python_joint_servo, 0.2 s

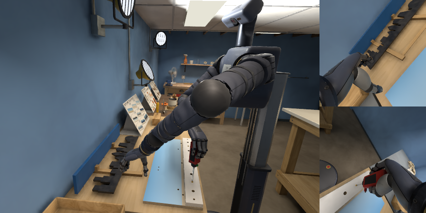R joints 42 6 -85 105 58 -64 -32, 240 161 193, 6 6 -100, -50 87 2, 35, tips 4 20 123, 22 67 125, 6 73 126, -12 76 121, -28 67 109. L joints 76 51 -122 97 21 -27 78, 521 238 124, 0 0 -100, -94 34 0, 84, tips 15 3 124, 21 -96 125, 4 -96 125, -13 -97 122, -28 -97 106. Torso joints 930. Base. Camera 375 884 614, 7 -96 -27, -100 -8 4
right.servo_j([0.733, 0.107, -1.477, 1.830, 1.018, -1.125, -0.552])
right.gripper.move(0.035)
right.move_thumb(0.004, 0.020, 0.123)
right.move_index(0.022, 0.067, 0.125)
right.move_middle(0.006, 0.073, 0.126)
right.move_ring(-0.012, 0.076, 0.121)
right.move_little(-0.028, 0.067, 0.109)
left.servo_j([1.320, 0.885, -2.127, 1.694, 0.363, -0.473, 1.354])
left.gripper.move(0.084)
left.move_thumb(0.015, 0.003, 0.124)
left.move_index(0.021, -0.096, 0.125)
left.move_middle(0.004, -0.096, 0.125)
left.move_ring(-0.013, -0.097, 0.122)
left.move_little(-0.028, -0.097, 0.106)
torso.move(0.930)
base.move(0.000, 0.000, 0.000)

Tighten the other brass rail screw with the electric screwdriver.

right.servo_j([0.728, 0.107, -1.480, 1.815, 1.008, -1.120, -0.547])
right.gripper.move(0.020)
right.move_thumb(0.022, 0.063, 0.107)
right.move_index(0.020, 0.052, 0.121)
right.move_middle(0.005, 0.059, 0.122)
right.move_ring(-0.012, 0.065, 0.119)
left.servo_j([1.321, 0.883, -2.129, 1.689, 0.367, -0.468, 1.352])
left.move_middle(0.004, -0.095, 0.125)
left.move_ring(-0.013, -0.097, 0.121)
left.move_little(-0.028, -0.096, 0.106)
base.move(0.000, 0.000, -0.001)
